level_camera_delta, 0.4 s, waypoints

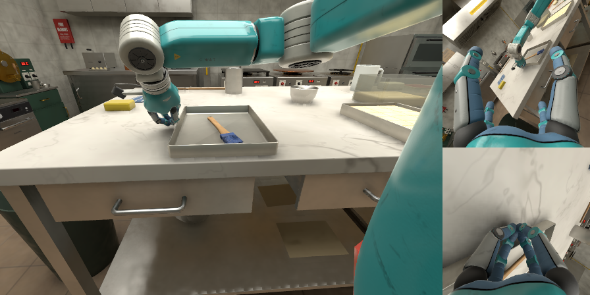R -139 159 480, -3 80 60, 67 -43 61, 3, tips 0 -8 126, 7 0 125, 0 9 125, -4 0 123. L -329 -41 29, 55 7 83, 83 2 -56, 126, tips 0 73 123, 73 0 123, 0 -73 123, -73 0 123. Camera 186, 0 45 89, 100 0 0

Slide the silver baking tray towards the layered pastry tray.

R487501502500500500497t500507496i491500495m500491496r504500498 L500501500
